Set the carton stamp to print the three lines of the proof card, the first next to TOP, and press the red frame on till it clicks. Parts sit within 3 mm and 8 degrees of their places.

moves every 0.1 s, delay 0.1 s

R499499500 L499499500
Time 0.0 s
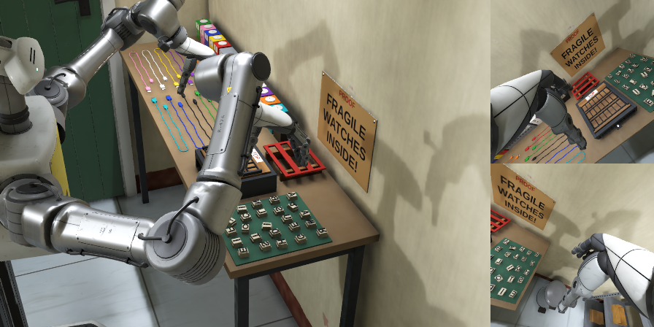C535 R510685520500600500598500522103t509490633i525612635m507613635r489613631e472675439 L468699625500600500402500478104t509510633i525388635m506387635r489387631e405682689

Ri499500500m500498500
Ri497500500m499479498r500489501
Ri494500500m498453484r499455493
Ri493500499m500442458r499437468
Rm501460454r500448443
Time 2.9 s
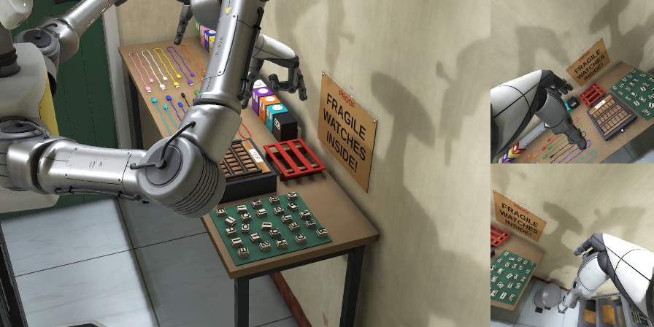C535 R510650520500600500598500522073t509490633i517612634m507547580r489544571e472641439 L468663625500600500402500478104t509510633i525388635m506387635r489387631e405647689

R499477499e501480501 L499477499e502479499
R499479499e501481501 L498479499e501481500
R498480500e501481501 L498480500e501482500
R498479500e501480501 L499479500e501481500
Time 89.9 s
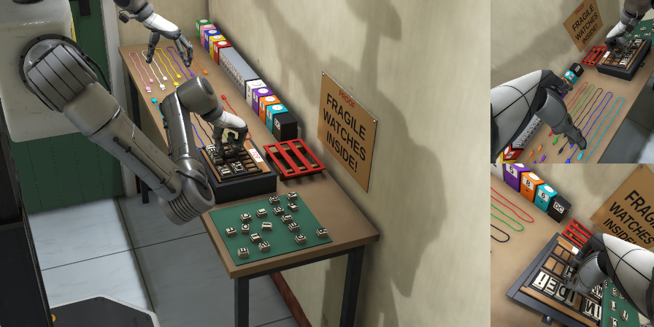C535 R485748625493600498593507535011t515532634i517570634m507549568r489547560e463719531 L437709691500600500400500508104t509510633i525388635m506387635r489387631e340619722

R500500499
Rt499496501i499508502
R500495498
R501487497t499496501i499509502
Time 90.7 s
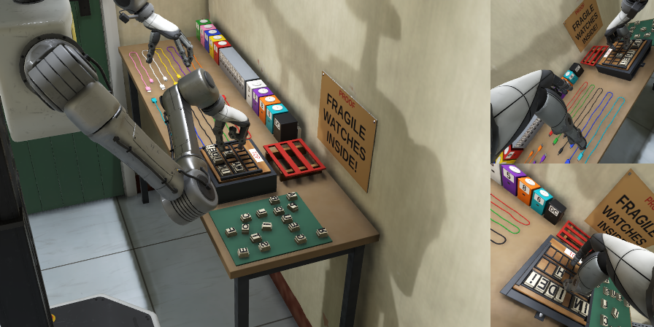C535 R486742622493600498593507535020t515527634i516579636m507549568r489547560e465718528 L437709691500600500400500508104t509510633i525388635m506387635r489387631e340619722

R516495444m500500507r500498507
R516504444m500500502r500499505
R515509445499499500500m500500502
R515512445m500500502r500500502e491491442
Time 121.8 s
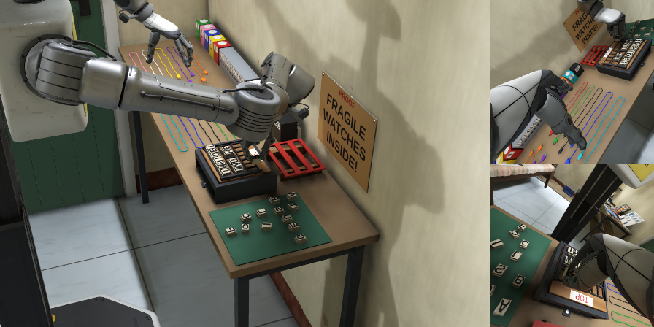C535 R502741610497600499404497474008t516533635i517567635m507548568r489547560e499669540 L437709691500600500400500508104t509510633i525388635m506387635r489387631e340619722

R492500507500494500500t500509498
Rt500509498
R500500499t500509498
Rt500509498
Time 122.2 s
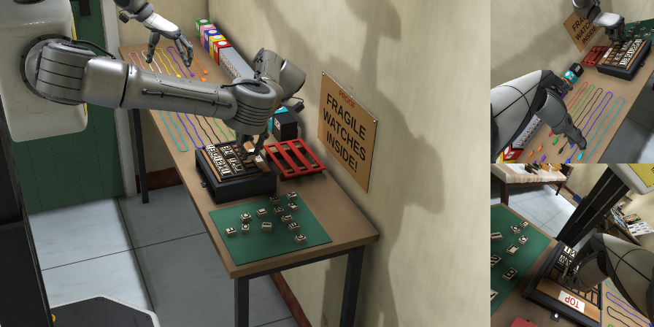C535 R500741613497600499406497465008t516533634i517567635m507548568r489547560e498669547 L437709691500600500400500508104t509510633i525388635m506387635r489387631e340619722

R499499499t500509498
Rt500509498
R499503499501501500500t500509497
R499510498503501501500t500509497
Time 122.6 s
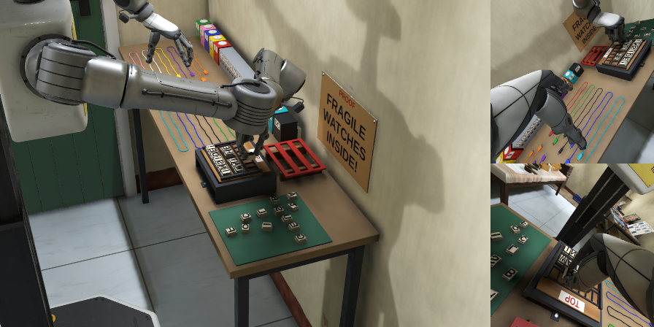C535 R500741613497600499406497465008t516533634i517567635m507548568r489547560e497669547 L437709691500600500400500508104t509510633i525388635m506387635r489387631e340619722

R500514498504502502500t500509498
R500514498t500509498
R499510499t500509498
Rt500509498i501492498
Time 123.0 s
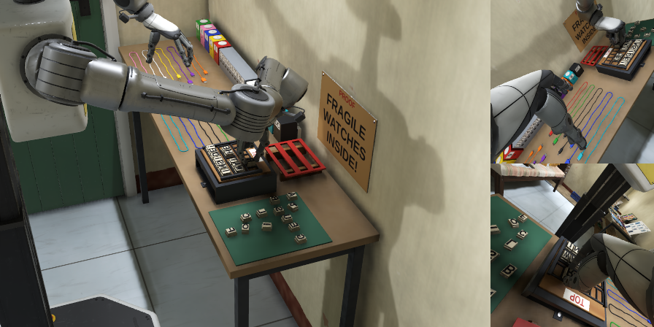C535 R500747613495600502406496467008t516533634i517567635m507548568r489547560e497673546 L437709691500600500400500508104t509510633i525388635m506387635r489387631e340619722

Rt500509498
R499500499t500509498
Rt500509498
Rt500505499i501496499
Rt500499500i500499500
Ri500501500
Rt500499500
Rt500499500i500501500
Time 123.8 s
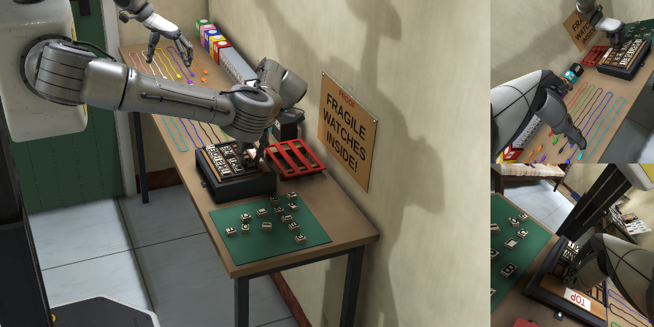C535 R500747613495600503406496467010t515532634i517568636m507548568r489547560e496673546 L437709691500600500400500508104t509510633i525388635m506387635r489387631e340619722

Rt500499500i500501500
Rt500498500i500502500
Rt500498500i500502500
Rt500498500
Rt500499500
Rt500501500
Rt500501500i499501500
hold
R499498498
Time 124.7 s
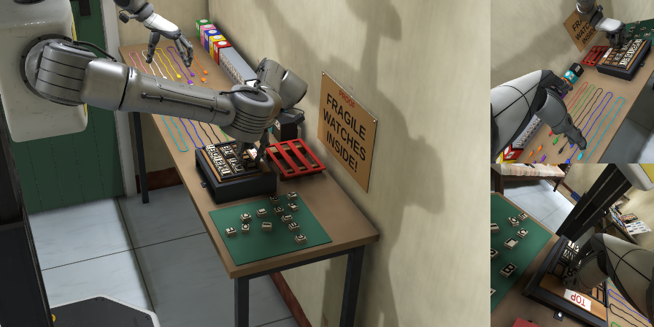C535 R500748613495600503406496467013t515529634i517570635m507548568r489547560e496673546 L437709691500600500400500508104t509510633i525388635m506387635r489387631e340619722

R499493498
R498486497e504490498
R497479487500499500500m500500502r500499503
R494476471m500497504r500498506
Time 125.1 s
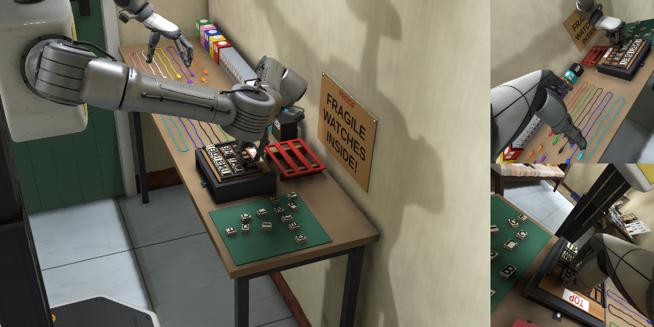C535 R499745613495600503406496467014t515530634i516571635m507548568r489547560e497672545 L437709691500600500400500508104t509510633i525388635m506387635r489387631e340619722

R491483457499498500500m500499507r500497507
R489495449499498500500m500500505r500498507
R489506448499498500500m500500503
R489513449499498500500m499500502r500500503
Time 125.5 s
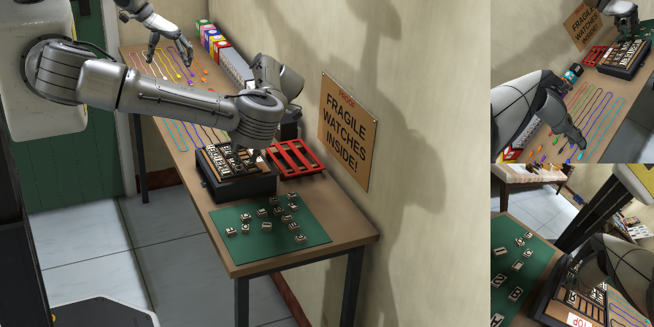C535 R496739598496600502406497465013t515530634i516571636m507547574r489544568e501668528 L437709691500600500400500508104t509510633i525388635m506387635r489387631e340619722

R489517450498497500500m499500502e497504461
R489520451498497500500m500500502e495504463
R489522452m500500502e493505464
R489524452499498500500m500500502
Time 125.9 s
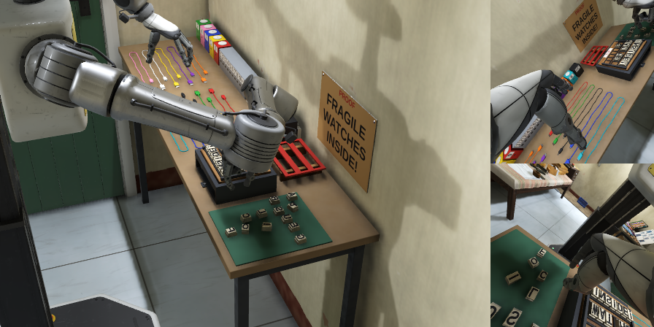C535 R492745578497600500408497461013t515530634i516572636m507546576r489544571e500670510 L437709691500600500400500508104t509510633i525388635m506387635r489387631e340619722

R491522456499498499500m500500502
R492520463m500500502
R494515475m500501502
R496509487
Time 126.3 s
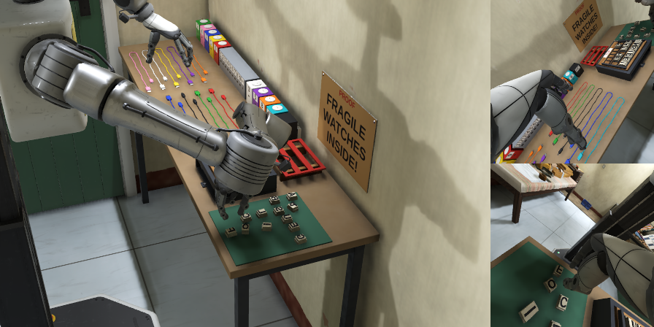C535 R489755560498600499409498459013t515530634i516572636m507546578r489544571e496673496 L437709691500600500400500508104t509510633i525388635m506387635r489387631e340619722

R499503496
hold
hold
hold
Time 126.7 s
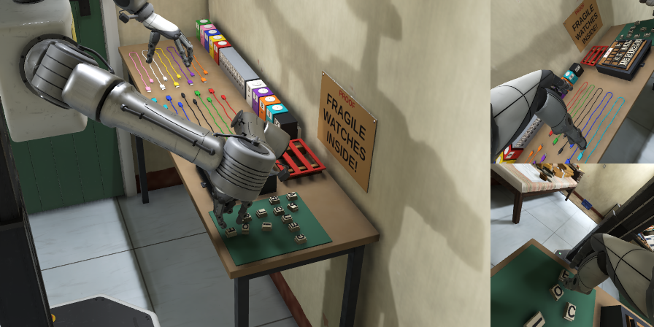C535 R488757557498600499409498459013t515530634i516572636m507547580r489544571e495674494 L437709691500600500400500508104t509510633i525388635m506387635r489387631e340619722

R498505499t500499500i500501500
R497510500500499500500
R498514500i500501500
R499513499500500500500t500499500i500501500
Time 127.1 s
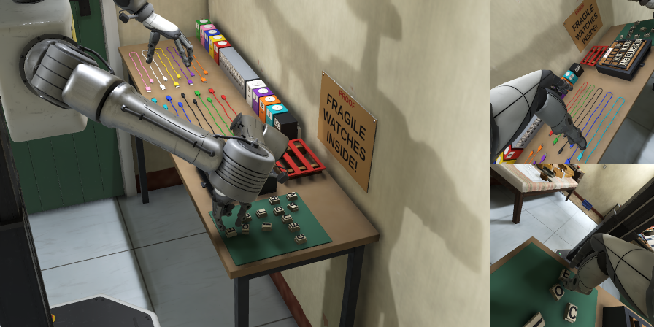C535 R487760557497600499409497459014t515529634i516572636m507547580r489544571e494675495 L437709691500600500400500508104t509510633i525388635m506387635r489387631e340619722

R500509499
hold
hold
hold
Rt501504500i500496500
